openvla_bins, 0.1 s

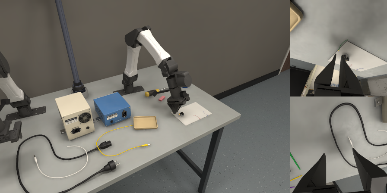R -524 163 752, 3 81 59, 93 -23 28, 75. L 159 79 1039, 32 90 30, 64 -44 64, 15. Camera 680, 0 -83 -56

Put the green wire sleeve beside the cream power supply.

128 128 128 128 128 128 255 128 130 129 128 130 129 50
